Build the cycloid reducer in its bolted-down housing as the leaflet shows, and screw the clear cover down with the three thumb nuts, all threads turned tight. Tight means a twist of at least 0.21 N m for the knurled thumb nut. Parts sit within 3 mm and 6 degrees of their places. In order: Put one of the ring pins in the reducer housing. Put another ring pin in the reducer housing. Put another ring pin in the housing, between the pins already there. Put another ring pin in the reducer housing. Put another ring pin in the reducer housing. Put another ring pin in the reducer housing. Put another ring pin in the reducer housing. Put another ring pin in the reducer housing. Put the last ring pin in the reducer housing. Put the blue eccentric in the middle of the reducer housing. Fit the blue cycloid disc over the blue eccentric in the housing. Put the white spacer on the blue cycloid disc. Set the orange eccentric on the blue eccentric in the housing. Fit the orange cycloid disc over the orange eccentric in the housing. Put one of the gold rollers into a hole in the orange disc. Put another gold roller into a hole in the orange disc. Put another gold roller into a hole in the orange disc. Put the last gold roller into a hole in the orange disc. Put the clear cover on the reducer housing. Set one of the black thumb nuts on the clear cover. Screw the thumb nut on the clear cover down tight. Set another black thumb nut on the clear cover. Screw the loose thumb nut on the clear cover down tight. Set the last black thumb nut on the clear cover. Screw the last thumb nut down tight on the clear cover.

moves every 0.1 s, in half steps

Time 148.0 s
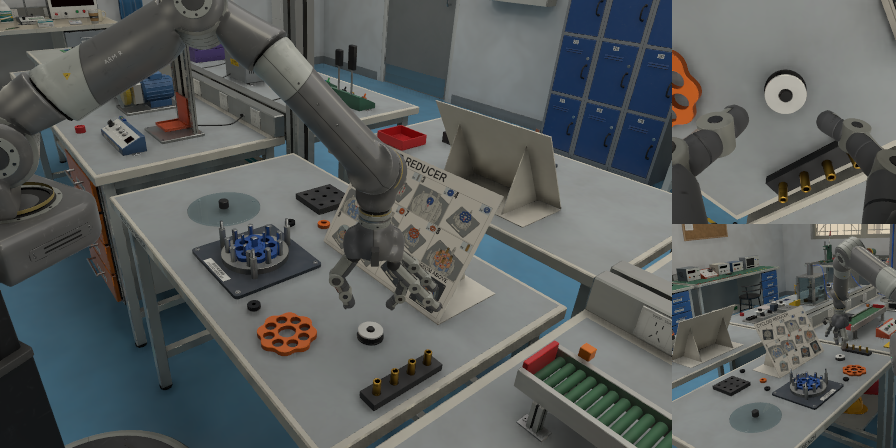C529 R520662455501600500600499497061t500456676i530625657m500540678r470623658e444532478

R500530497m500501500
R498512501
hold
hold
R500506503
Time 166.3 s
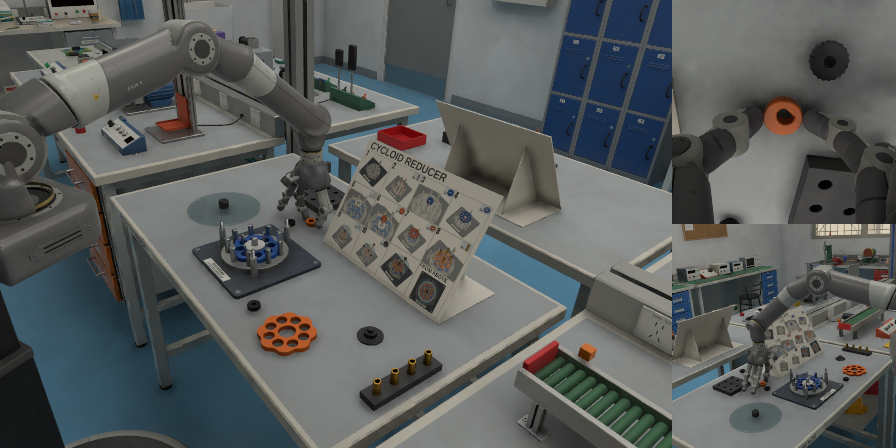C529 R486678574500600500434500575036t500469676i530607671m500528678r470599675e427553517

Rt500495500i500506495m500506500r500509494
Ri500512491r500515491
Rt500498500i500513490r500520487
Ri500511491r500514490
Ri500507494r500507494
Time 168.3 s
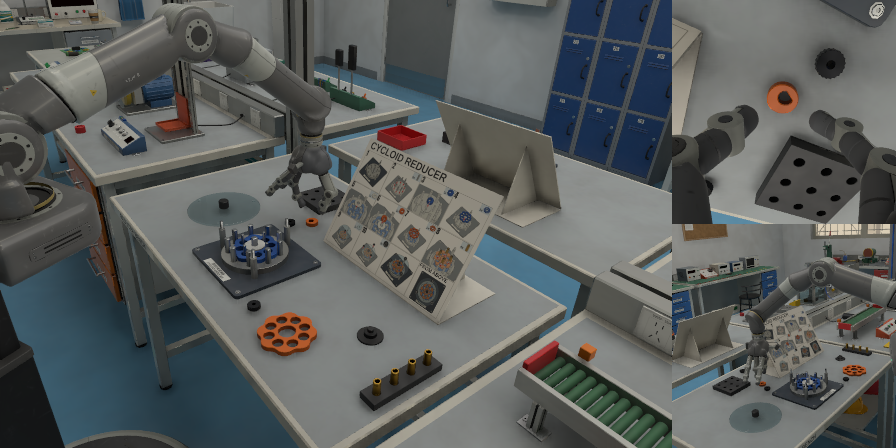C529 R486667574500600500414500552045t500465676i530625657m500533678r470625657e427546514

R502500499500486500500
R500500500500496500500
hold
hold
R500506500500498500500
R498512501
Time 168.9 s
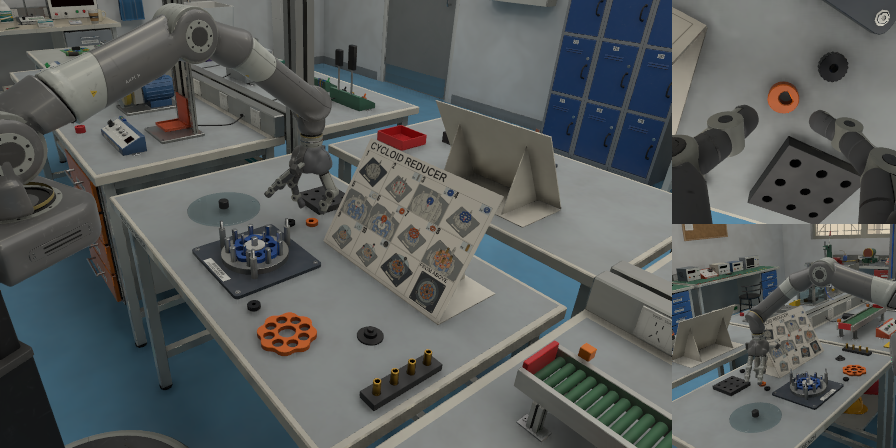C529 R486667574500600500412500547045t500465676i530625657m500533678r470625657e428546513

R498524501500498500500
R498532501500496500500
R500538500
R502536499
R500526500
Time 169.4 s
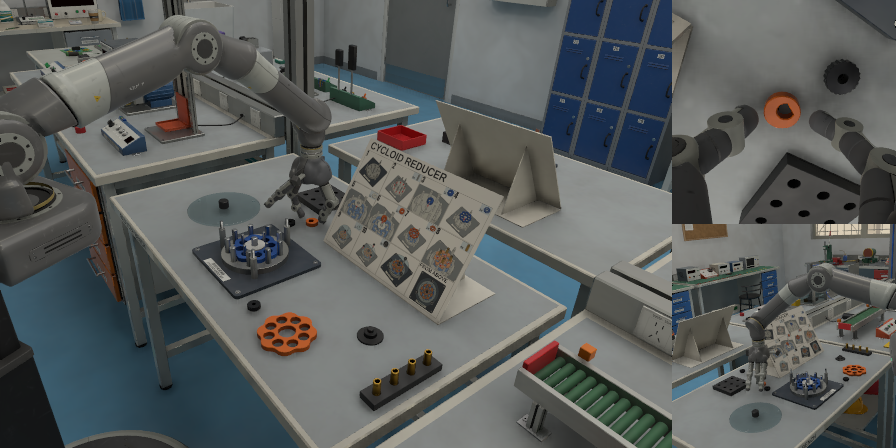C529 R486676574500600500411500546045t500465676i530625657m500533678r470625657e429552515

R499516498
R500506500
hold
Rt500505500m500495500
Rt500506500
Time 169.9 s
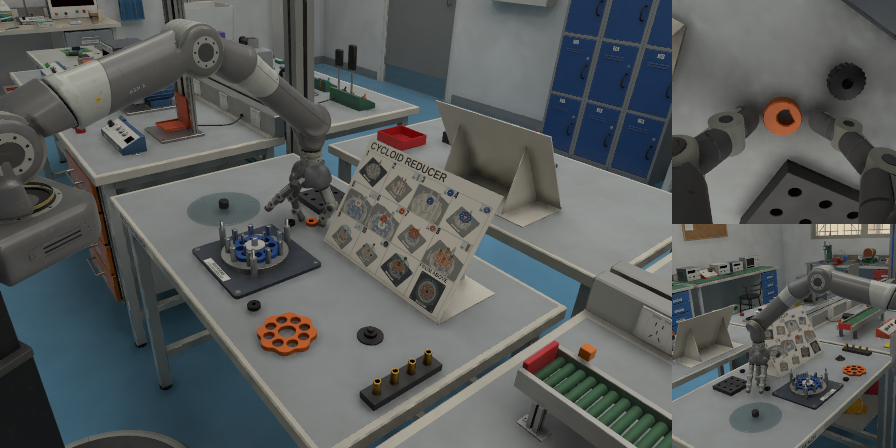C529 R486678574500600500411500546042t500466676i530625657m500531678r470625657e429553515

Rm500494500
Rt500506500m500494500
Rt500506500m500494500
Rt500506500m500499500
Rt500503499i500499501m500495498r500499501
Rt500505498i500494505m500491497r500494505
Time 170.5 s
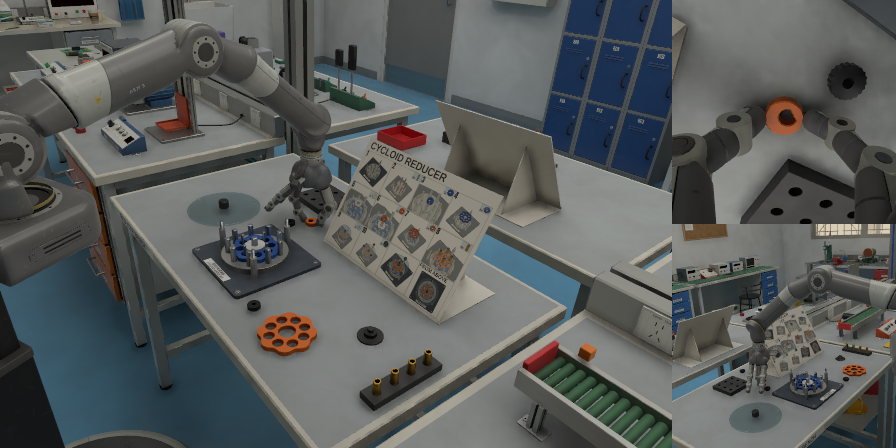C529 R486678574500600500411500546032t500472677i530624657m500527679r470625657e429553515

R497504502t500506497i500493506m500487496r500493506
R498502501i500492506m500489497r500492506
R499502498t500508498i500492506m500489497r500492506
Ri500492506r500492506
Ri500492505r500492505
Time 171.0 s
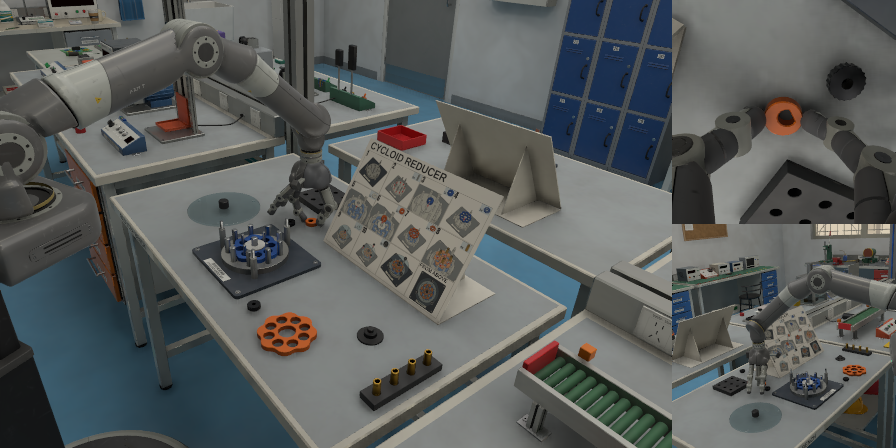C529 R486678574500600500411500546030t500472676i530613666m500525678r470613666e429553515

R500500500t500507498i500492505r500492505
R500492500i500492505r500492505
R500478500i500492505r500492505
R500452500500502500500i500492505r500492505
R499432498500506500500i500493503r500493504
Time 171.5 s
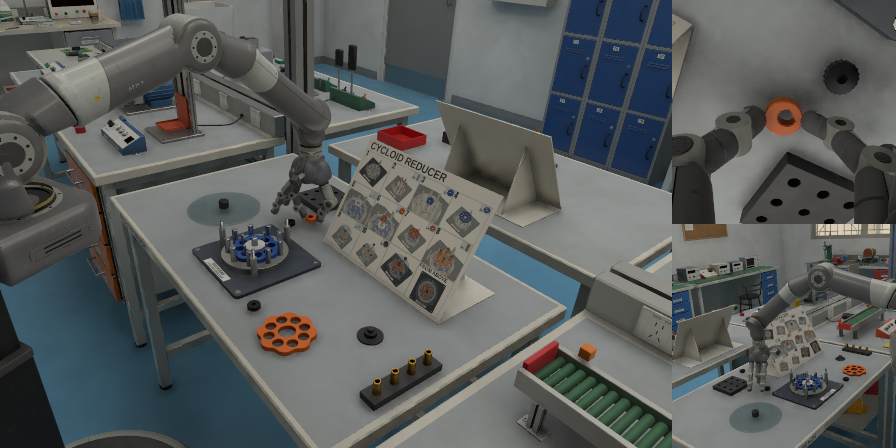C529 R486673574500600500411500546030t500472676i530601674m500525678r470601673e429549514

R495418493500518500500
R490416485498532501500e470436492
R482428478498552501500i500498501e463438496
R479448473498570501500e463446496
R477472470498578501500e464458498
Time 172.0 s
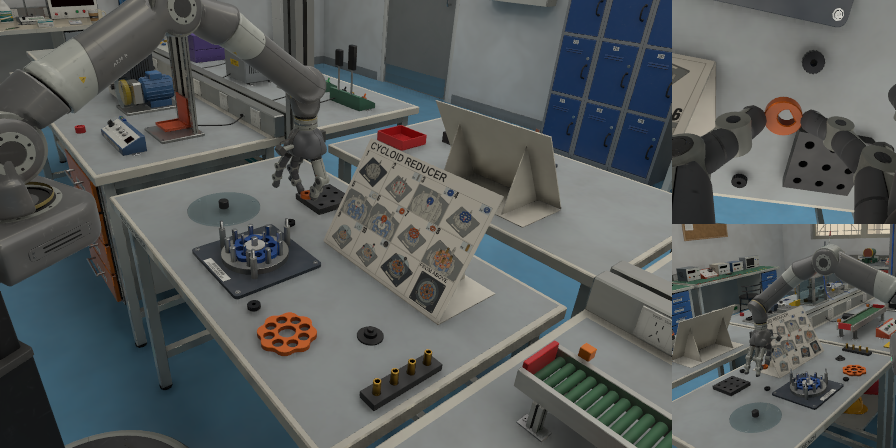C529 R483653569500600500436500577030t500472676i530596676m500525678r470597676e421532512

R478490469498580501500e466470504
R475498468498582501500
R475498468500582500500
R475500468500580500500
R477500467498580501500
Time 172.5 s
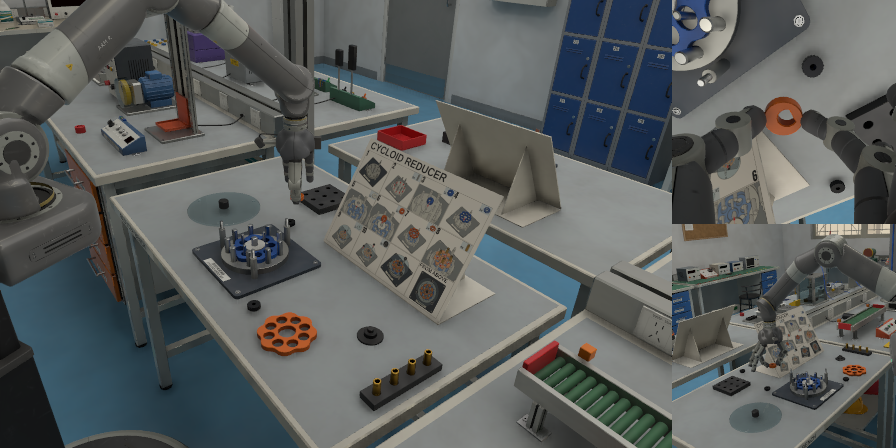C529 R476652560501600500509500600030t500472676i530595676m500525678r470597676e411524513

R475500468498580501500
R475500468498580501500
R474500467498580501500e462488512
R477500467500580500500e460488513
R477500470500580500500
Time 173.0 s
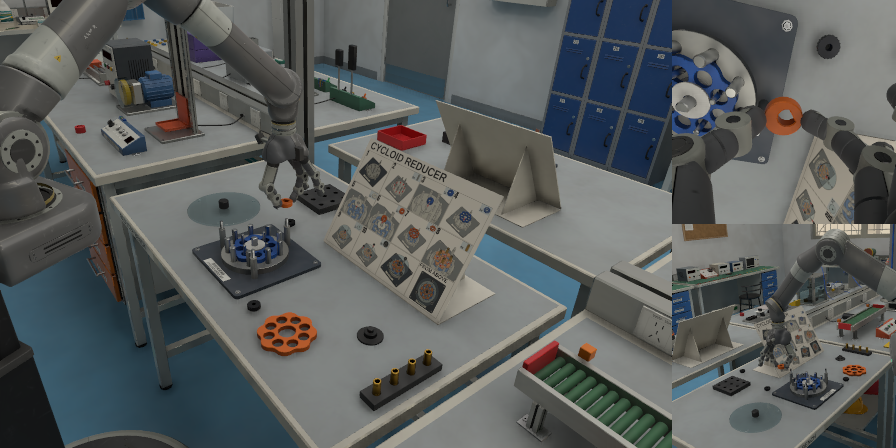C529 R470652552500600500576500565030t500472676i530595676m500525678r470597676e402520515

R475500468498580501500
R475500468498580501500
R475500468500582500500
R475500468500582500500
R477500467500580500500
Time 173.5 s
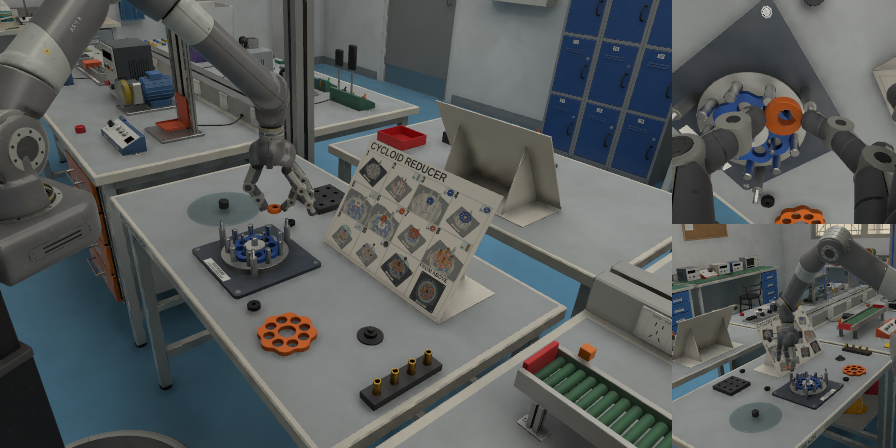C529 R463652543500600500600500492030t500472676i530595676m500525678r470597676e392518518

R477500467497580500500e458504517
R475500468498580501500e457506518
R475500468500580500500e461508518
R477500467500580500500
R478500469498580501500
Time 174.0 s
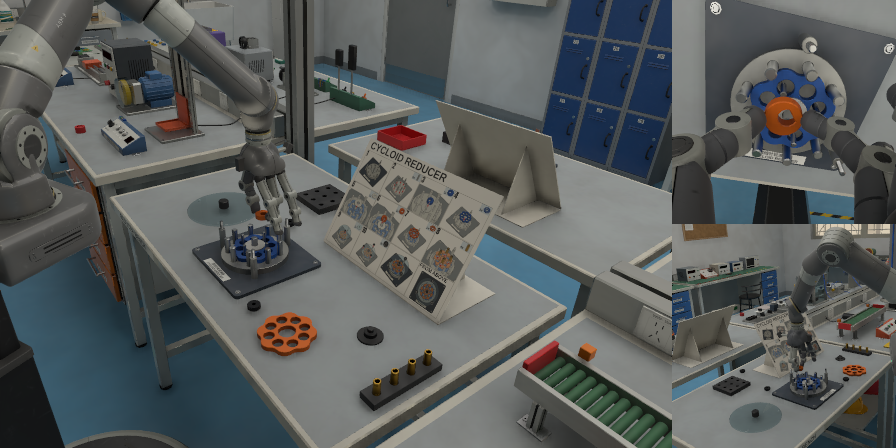C529 R457652534500600500565500424030t500472676i530595676m500525678r470597676e381519522

R477500470498578501500
R480504475500566500500
R485508479499550498500
R491524487498530501500
R495536496500512500500
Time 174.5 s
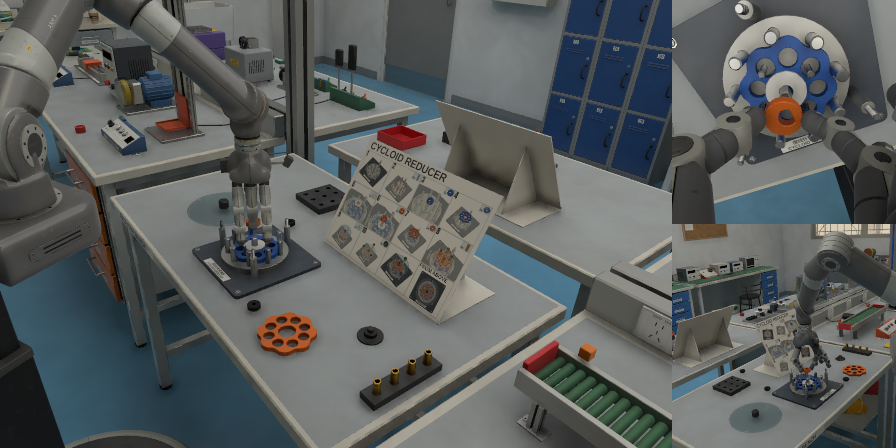C529 R452654527500600500515500401030t500472676i530595676m500525678r470597676e375523526

R499536498500504500500
R502526499
R500514500
hold
hold
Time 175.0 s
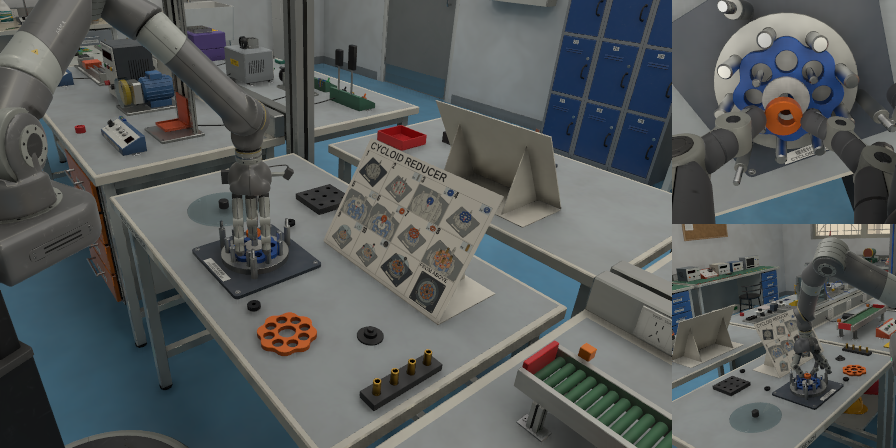C529 R452660527500600500514500401030t500472676i530595676m500525678r470597676e377527528

hold
hold
R500502500
R500504500502500499500
R503506500
R502508499
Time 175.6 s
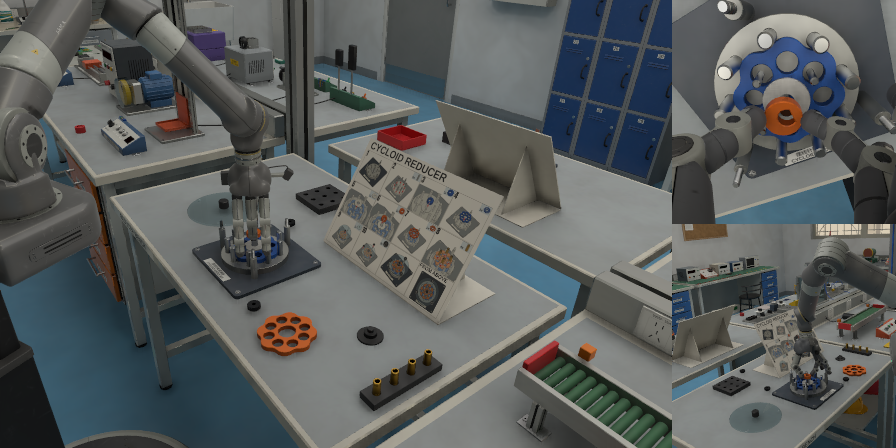C529 R452661527500600501514501401030t500472676i530595676m500525678r470597676e377527528

R500510500
R500510500
R500510500
R500512500
R500512500
